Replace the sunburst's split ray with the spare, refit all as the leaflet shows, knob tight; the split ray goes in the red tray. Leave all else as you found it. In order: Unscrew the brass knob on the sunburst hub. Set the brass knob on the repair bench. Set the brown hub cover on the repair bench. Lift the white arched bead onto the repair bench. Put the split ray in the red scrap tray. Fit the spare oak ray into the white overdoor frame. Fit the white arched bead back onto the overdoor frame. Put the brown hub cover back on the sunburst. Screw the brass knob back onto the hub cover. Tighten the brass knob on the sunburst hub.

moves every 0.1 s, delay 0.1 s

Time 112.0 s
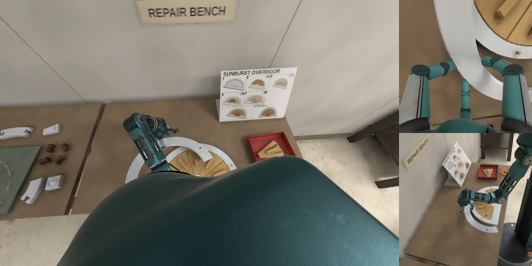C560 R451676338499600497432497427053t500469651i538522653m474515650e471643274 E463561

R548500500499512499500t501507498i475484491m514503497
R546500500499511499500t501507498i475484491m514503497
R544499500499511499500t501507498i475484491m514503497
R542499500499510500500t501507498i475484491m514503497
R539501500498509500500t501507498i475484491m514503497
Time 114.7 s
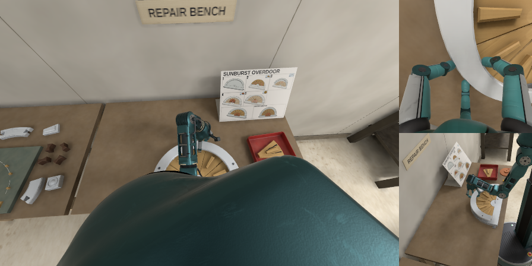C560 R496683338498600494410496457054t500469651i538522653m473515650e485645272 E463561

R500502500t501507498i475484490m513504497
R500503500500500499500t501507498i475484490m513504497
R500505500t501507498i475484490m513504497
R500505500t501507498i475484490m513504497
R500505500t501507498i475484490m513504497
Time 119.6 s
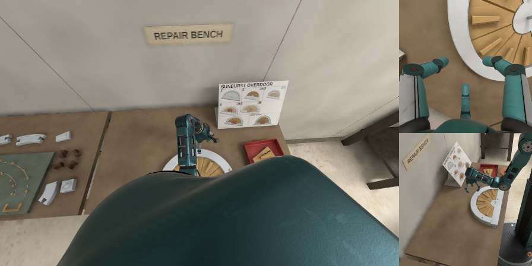C560 R496688338500600494409498458076t500454652i540523653m460523653e485645270 E463560

hold
hold
hold
hold
R505500500t500503501i496498500m503498500
R513500501501501500500t500505501m504497500
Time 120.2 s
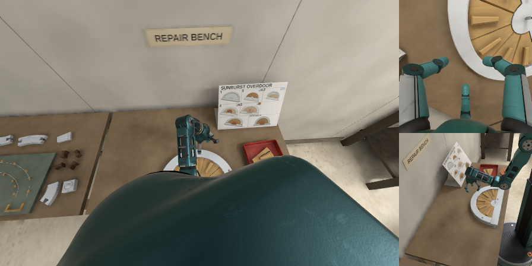C560 R496688338500600494409498458076t500454652i540523653m460523653e485645270 E463561

R524500501t500505500i495497500m504497500
R533499502501501499500i496498499m503498499
R542499503501502500500t500508498i489494497m510494497
R549500503501503500500t500502500i497498500m503498500
R555502503502503499500t500499501i502501501m499501501
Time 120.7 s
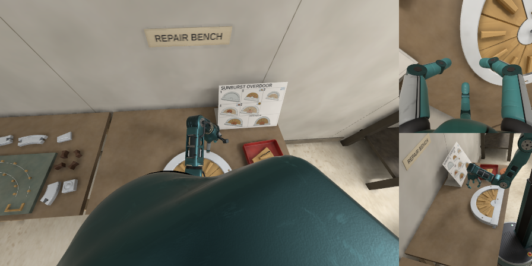C560 R513688339500600496408498460056t500463652i531518651m469518651e491645272 E463561

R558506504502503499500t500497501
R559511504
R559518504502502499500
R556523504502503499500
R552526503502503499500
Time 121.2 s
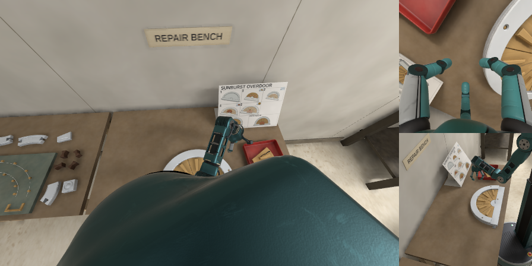C560 R544694341500600498406499465062t500461653i534520653m466520652e502642277 E463561

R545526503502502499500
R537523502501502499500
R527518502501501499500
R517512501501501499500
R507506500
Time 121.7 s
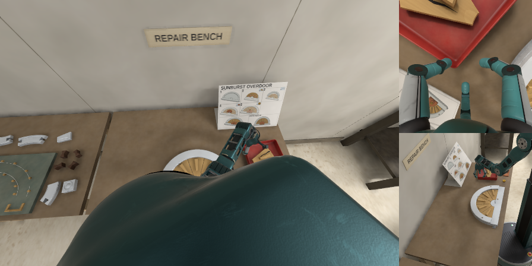C560 R564706342500600499405500468062t500461653i534520653m466520652e512636283 E463561

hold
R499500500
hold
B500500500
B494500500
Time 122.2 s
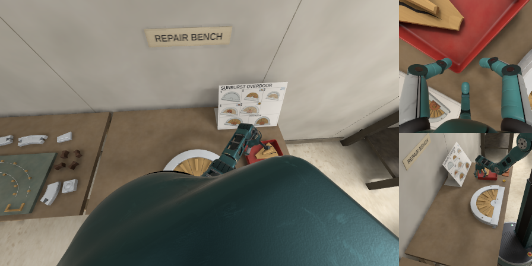C560 R565707342501600500405500469062t500461653i534520653m466520652e513636283 E463561

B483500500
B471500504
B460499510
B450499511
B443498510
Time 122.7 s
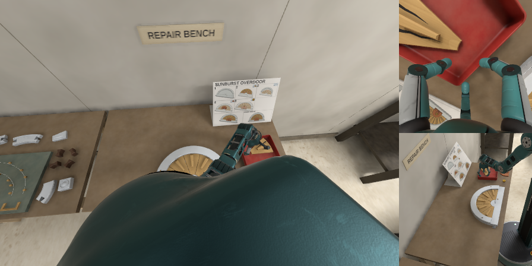C561 R565707342501600500405501469063t500461653i534520653m466520652e515636280 E463560

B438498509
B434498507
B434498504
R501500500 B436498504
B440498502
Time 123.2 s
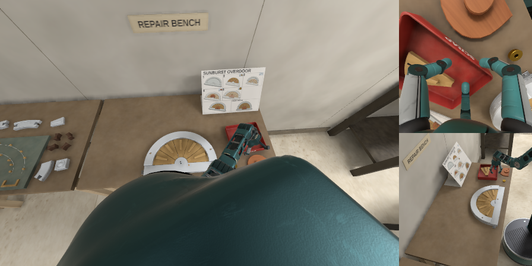C560 R565707343500600500405500469063t500461653i534520653m466520652e514636281 E463560

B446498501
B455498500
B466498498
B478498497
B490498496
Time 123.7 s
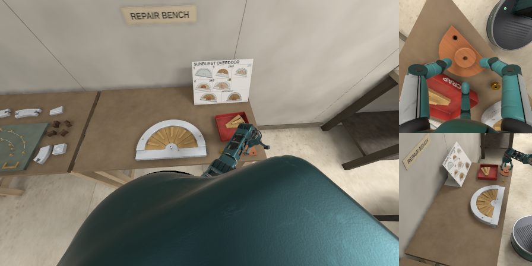C560 R565707343500600500405500469063t500461653i534520653m466520652e512636284 E463561

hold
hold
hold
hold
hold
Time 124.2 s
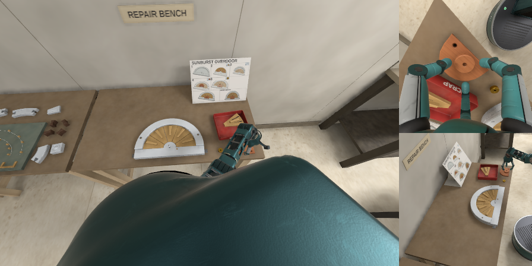C560 R566707342501600500405501469063t500461653i534520653m466520652e513636283 E463560

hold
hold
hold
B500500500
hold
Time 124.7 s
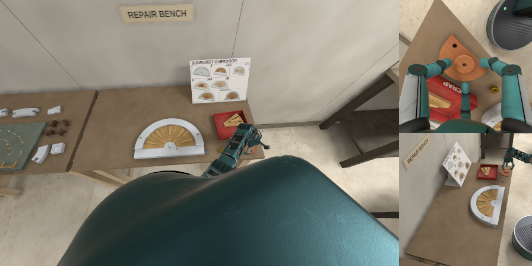C560 R565707343501600500405500469063t500461653i534520653m466520652e513636283 E463561

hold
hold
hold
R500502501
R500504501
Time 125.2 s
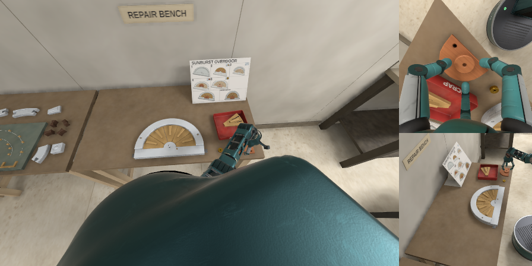C560 R565707343500600500405500469063t500461653i534520653m466520652e513636284 E463561

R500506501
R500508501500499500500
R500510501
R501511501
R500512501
